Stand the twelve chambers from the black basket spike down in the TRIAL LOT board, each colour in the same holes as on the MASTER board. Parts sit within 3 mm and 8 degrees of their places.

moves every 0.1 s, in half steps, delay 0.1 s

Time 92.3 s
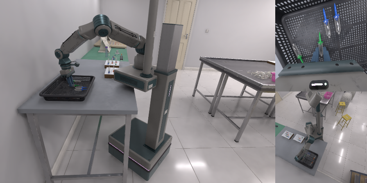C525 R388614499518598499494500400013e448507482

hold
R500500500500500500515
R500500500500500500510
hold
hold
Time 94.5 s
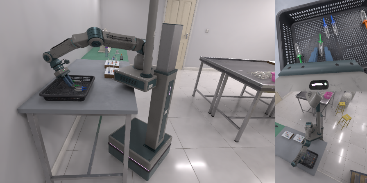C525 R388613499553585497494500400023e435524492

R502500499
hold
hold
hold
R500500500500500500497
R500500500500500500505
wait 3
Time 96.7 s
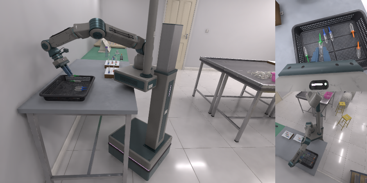C525 R389594500553585497494500400013e439511492

R528474554479486503500
R536468571464474505500
R540466578452466509500
R541468576448464510500
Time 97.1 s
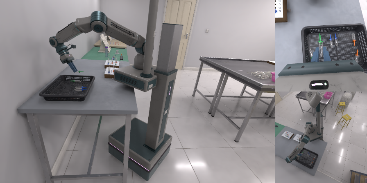C525 R396588513551584485511476404013e441498499

R540470572447462514500
R540472572449462516500e503446569
R542472570448462520500e505450571
R544474571449464522500e505454578
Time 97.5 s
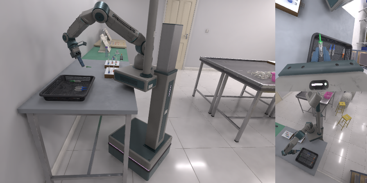C525 R405582529548581466540445426013e442486514

R546476571448464526500e507458580
R546478571450464529500
R548480570451466531500
R550482570453468532500
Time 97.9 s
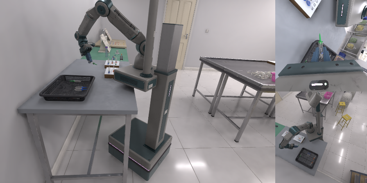C525 R415577543543574449567436463013e444478531

R550484570452470535500
R551486568453470538500
R553488569455472540500
R555490567456472543500
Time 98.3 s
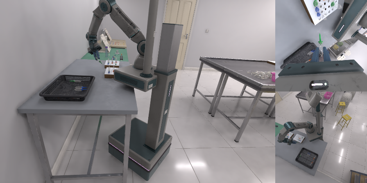C525 R426574558536565433587451500013e446474550

R558492566458474545500e515504580
R558498566460478546500e513510580
R558516564462480544500
R555538559468484537500
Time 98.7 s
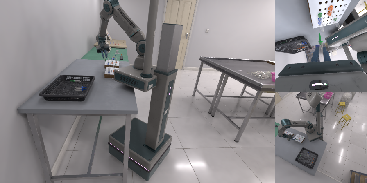C525 R438574572529553420596486525013e449476568

R535558540482490524500
R516564518493496511500
R505552505
R501534502
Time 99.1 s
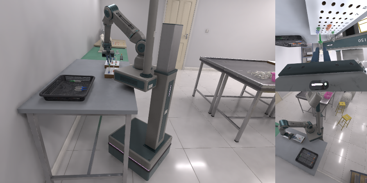C525 R443586577526549417595499530013e446485578

R500516500
hold
hold
hold
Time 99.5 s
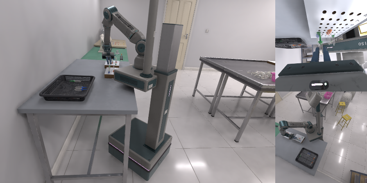C525 R443588577526549417595499530013e445487579

hold
R500506500
R498514500
R498524501
R500532502500498502500
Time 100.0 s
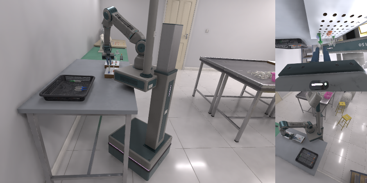C525 R443591577526549417595499530013e444489579

R500534500
R500534500
R500526500
R500516500
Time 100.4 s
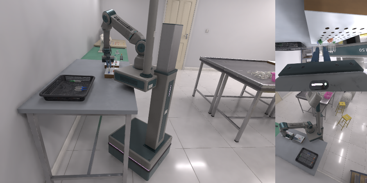C525 R443598577527549417595500531013e442494582

R500506500
hold
hold
R500502500500500500514
R500502500500500500509e496502493
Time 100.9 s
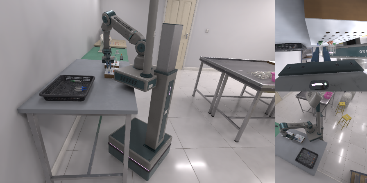C525 R443599577527549417595500531017e442494582

hold
hold
hold
hold
R502482500
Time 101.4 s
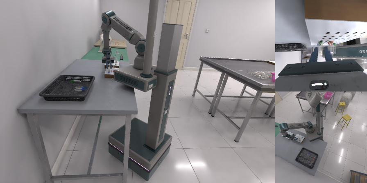C525 R443599577527549417595500531022e441495581

R500462498
R494432490501500502500
R481414479502500507500
R457428450507498520500
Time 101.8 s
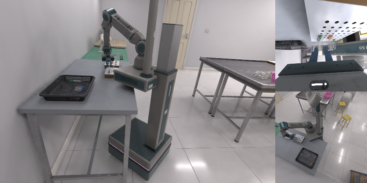C525 R442588576526550417595501530022e446484577

R433460421512494536504e529432433
R421482406515492547500e528440429
R421492404518490552500
R428496401522488553500
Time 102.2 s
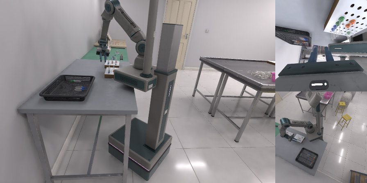C525 R428581560514563423590523536026e453471562

R433500399524486551500
R438502394527484550500
R445504391529484549500
R454506387530482547500
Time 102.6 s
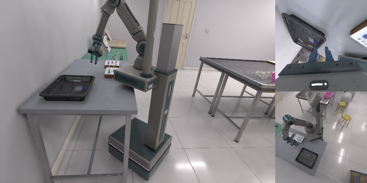C525 R414581538496578437572546552026e462461549

R463508386532480545500e535474435
R471510386535480542500
R478510383535480540500
R486512385536480536500
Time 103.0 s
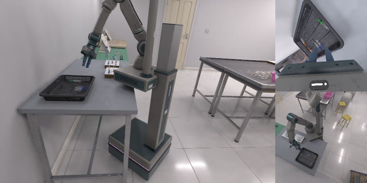C525 R406583513478587455547550573026e468457536

R492514393535482533500
R499510415529486526500e505502456
R504510441523488516500e508504442
R504508450519490513500
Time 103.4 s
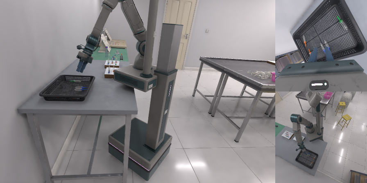C525 R405585494464589472527539588026e470458526

R504508450519490513500
R505508446519490513500
R508510442521490514500
R512512435525488515500
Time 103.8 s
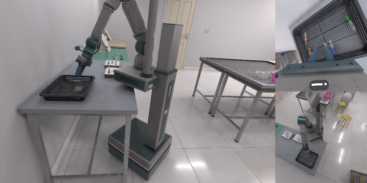C525 R406588483458589482517527595026e477461504

R517512426529486516500
R522518413532486514500
R526526405530488514500
R525536418520492509500
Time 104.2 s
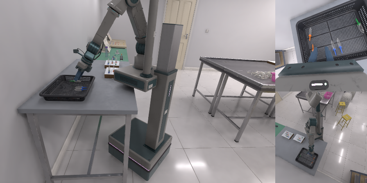C525 R410591466450586496505507600026e489469483

R519542441511496505500
R509538471
R504528491
R500514500
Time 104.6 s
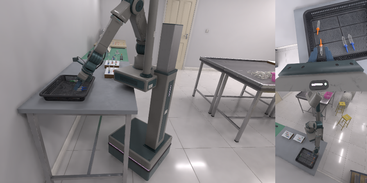C525 R413599456447585502502500600026e491477474

hold
R500500500
hold
hold
hold
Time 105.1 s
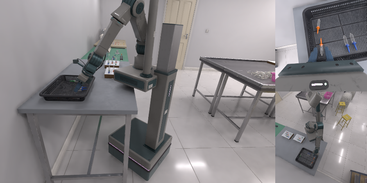C525 R413600456447585501502500600026e492477473

hold
Re490496508
Re480492516
R500500502e475490518
Re472490522
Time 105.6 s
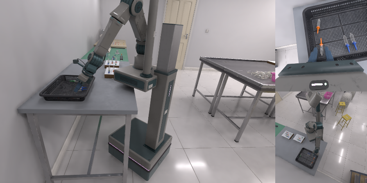C525 R413600456447585501502500600026e488476476

Re467488527
Re461488532
R498498501e459490533
Re458492535
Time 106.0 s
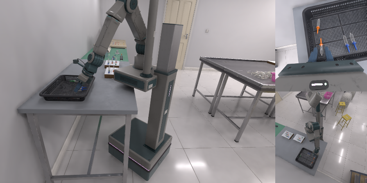C525 R413600456447585501502500600026e481474482

R500510500500502500500e467504518
R500528500500504500500
R502544499500504500500
R500548500
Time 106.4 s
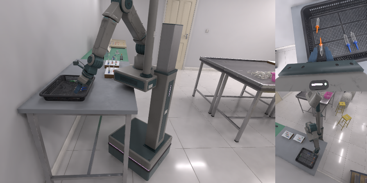C525 R413605456447585502504500600026e476477482

R500544500
R502534500
R502520500
hold
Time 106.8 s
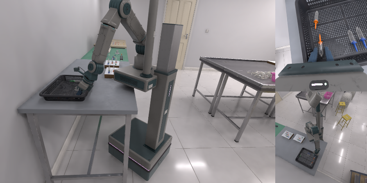C525 R413613456447585502505500600026e474482477

hold
R500500500500500500484
hold
hold
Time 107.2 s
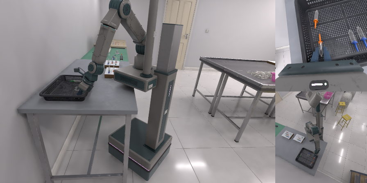C525 R413613456447585502505500600013e474483477

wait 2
R500498500500500500497
R500498500500500500497
R500500500500500500505
hold
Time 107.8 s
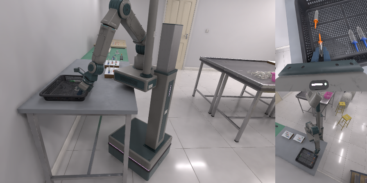C525 R413613456447585502505500600013e474482477

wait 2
R500482502
R500462502
R502434500
R502418500
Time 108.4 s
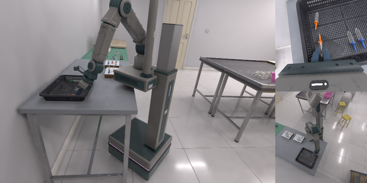C525 R413608456447585502505500600013e476477482

R502428500
R500452502
R498476501
hold
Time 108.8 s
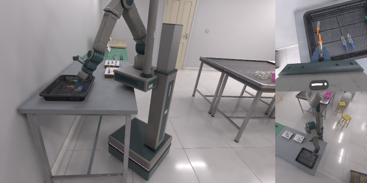C525 R413594456447585502505500600013e477469490

hold
hold
R498496516
R497488538496502499500e511484515
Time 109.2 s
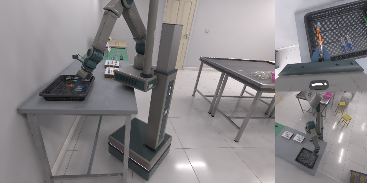C525 R413594456447585503505500600013e477469490

R491480570489506495500
R490474590479508493500
R491474595474510489500
R499478584472512487500e481464592
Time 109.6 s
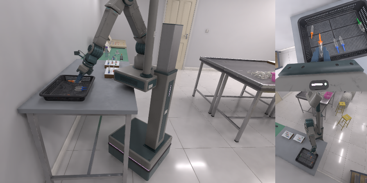C525 R411589471450587495509510599013e479462500

R500484572475512485500e465470609
R498486565478512488500e469478606
R500486558480510489500
R502484556480510489500
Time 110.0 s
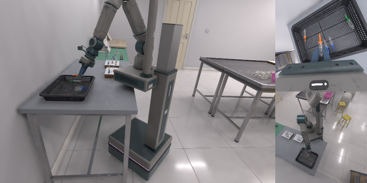C525 R411586486457589484520527594013e473456522

R504486559479510486500
R503486561479510486500
R507484564479512484500
R508484568478512482500
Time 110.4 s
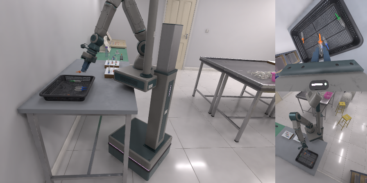C525 R412583498464589473530538587013e472455543

R514484578474514479500
R519482596469516474500
R527480608467518469500
R533480615466520465500
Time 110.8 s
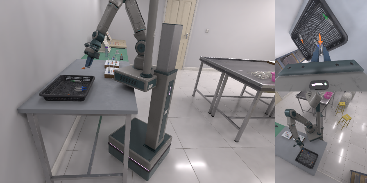C525 R416578515476587458546549574013e478454560

R541482617467520461500
R549484617468520457500
R556488615470518453500
R563490613471518451500
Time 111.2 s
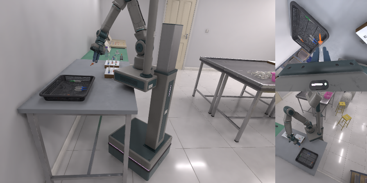C525 R425574539492579440570548553013e481456570

R572492609473516450500
R579494606476514449500
R584498601478512447500
R589502599478510447500
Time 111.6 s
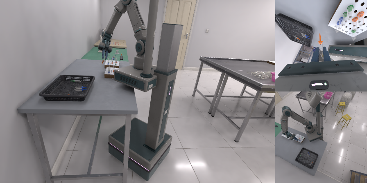C525 R440572562510566425589528536013e479462583

R590512593482508450500
R586530585488506458500
R568548566493502471500
R541564541498500485500
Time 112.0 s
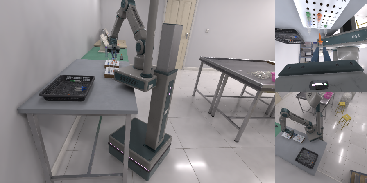C525 R458576580524550417596502529013e477473597

R518566519
R505550505
R502528500
hold
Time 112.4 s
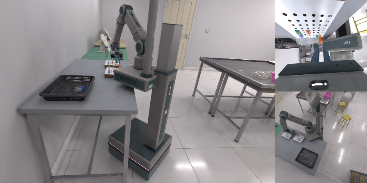C525 R462587584527548417596498529013e473480603

R500504500
hold
hold
hold
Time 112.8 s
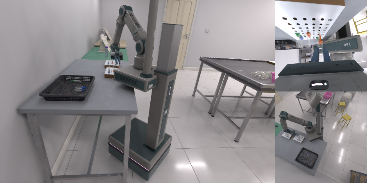C525 R462588584527549417596498529013e473480603

R500506502500500502500
R500512502
R500522500501500502500
R500532500501498502500
R500536500
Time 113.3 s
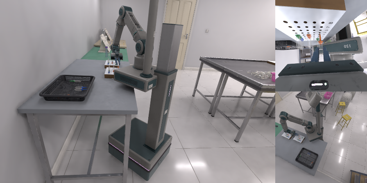C525 R462592584526549417596499530013e472483605

R500536502
R500526500
R500516500
R500508500
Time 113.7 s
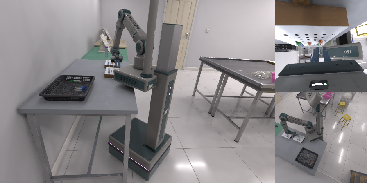C525 R462598584527549417595500530013e470488607

hold
hold
R500504500502500500514
R500504500502500500509
hold
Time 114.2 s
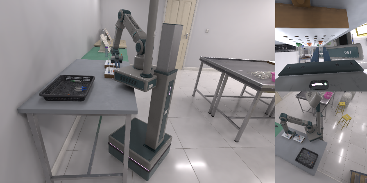C525 R462599584527549417595500530026e470488607

hold
hold
hold
R500484500
R500462498
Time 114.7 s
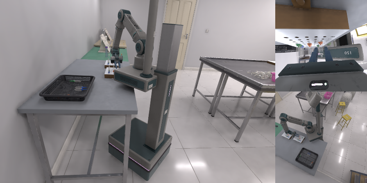C525 R462599584527549417595500530022e470487607

R493432494502502499500
R478414488506502493500
R445430474517506480500
R416460458527512468504
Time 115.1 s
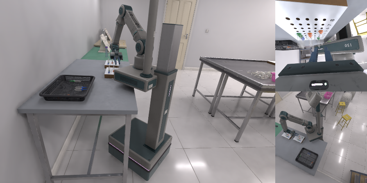C525 R459584583527552419596495529022e472475596

R402484449535516459500
R404494447539520458500
R409498442543522459500
R414500439545524462500
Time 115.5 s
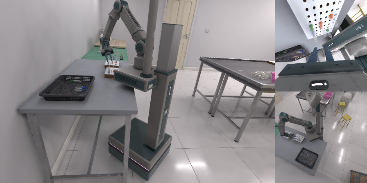C525 R439581572535563431591461511026e460472580

R418502434546524464500
R423504429548526467503
R429506422547528468500
R434508417549530471494
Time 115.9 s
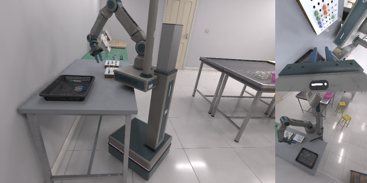C525 R422581558543574448577440479029e451473562

R441510413549530475500
R451512409549532477500
R458514405550532480500
R463516402552532482500
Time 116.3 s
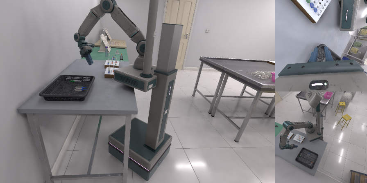C525 R410584539548581466556442441023e444476543

R471516400551534484500
R478516400552534488500
R484518399552534490500
R491522397551534494500
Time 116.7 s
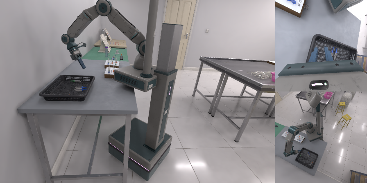C525 R404587518552585487533466412023e442482521

R497524396549532496500e509546381
R500528401542528498500e520564361
R502538418527516501500e522568378
R502544443512508501500e515562415
